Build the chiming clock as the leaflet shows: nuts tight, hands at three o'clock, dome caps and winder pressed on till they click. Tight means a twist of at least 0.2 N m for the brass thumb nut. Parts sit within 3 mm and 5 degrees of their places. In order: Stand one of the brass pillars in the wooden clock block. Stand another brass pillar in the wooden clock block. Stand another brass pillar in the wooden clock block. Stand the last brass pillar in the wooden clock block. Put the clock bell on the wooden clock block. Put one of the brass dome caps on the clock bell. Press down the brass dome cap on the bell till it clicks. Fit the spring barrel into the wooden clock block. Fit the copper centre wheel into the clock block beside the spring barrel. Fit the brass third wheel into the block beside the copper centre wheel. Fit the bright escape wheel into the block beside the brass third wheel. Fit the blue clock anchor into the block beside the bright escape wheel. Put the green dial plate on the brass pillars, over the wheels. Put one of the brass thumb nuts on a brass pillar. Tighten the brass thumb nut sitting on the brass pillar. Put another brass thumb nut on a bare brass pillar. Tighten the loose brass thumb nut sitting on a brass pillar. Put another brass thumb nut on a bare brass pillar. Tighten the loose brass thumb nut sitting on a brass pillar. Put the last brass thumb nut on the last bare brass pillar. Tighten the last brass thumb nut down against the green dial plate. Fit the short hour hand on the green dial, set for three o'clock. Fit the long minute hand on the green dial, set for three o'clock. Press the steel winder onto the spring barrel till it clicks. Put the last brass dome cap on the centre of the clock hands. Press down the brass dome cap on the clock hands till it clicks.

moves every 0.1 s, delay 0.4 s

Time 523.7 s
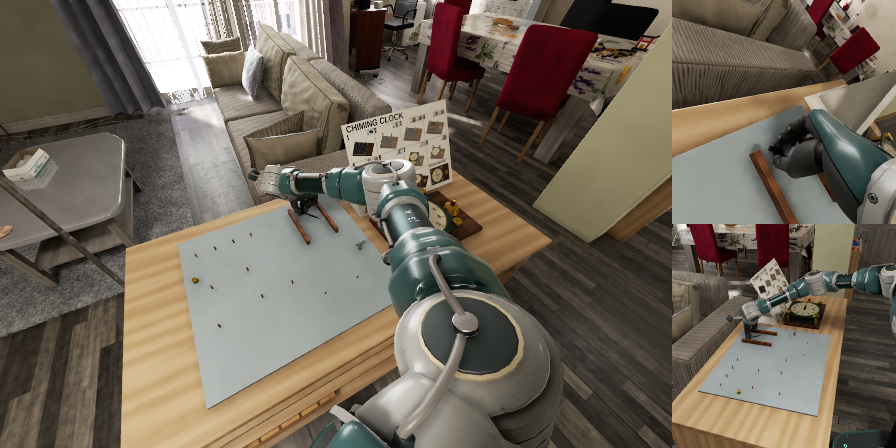C548 R472656407500600500550500587007t515534625i524557627m506557626r490540566l478539560e526581341 E451547

R501499499i500496499r500500497
Rr500500497l500500498
hold
Rt501508498i499497499r500501498l500501498
hold
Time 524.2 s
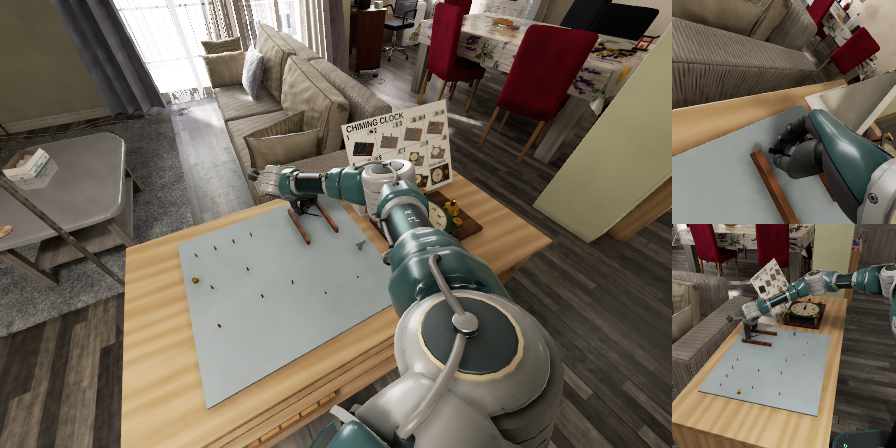C548 R472656406500600500550500587006t515535625i524556626m506557625r490540563l479539557e526581341 E451547

hold
R501487499r499501499l500501499
R503476498
R509471497500494500500
R516476495500488500500e530484502
R522478495500483500500
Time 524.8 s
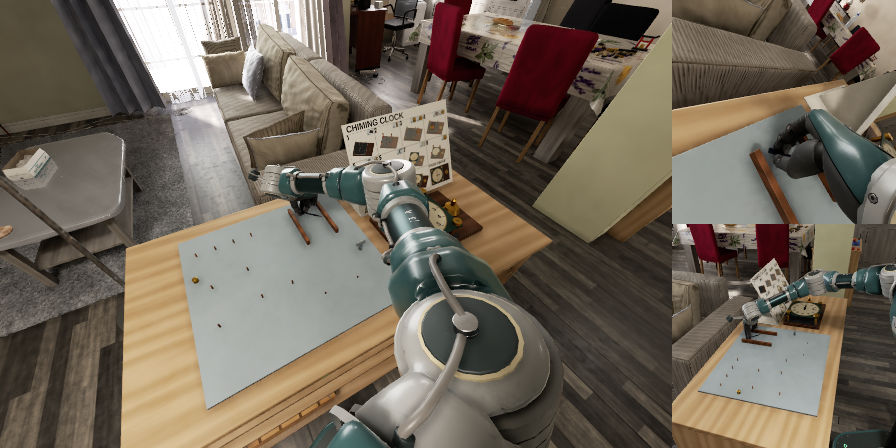C548 R472656406500600499550500587005t515535625i524555626m507557626r490541559l479540553e526581341 E451547

R525480493500481500500
R526480493500481501500
R527480493500481501500
R527481493499481500500
R527483493499480500500
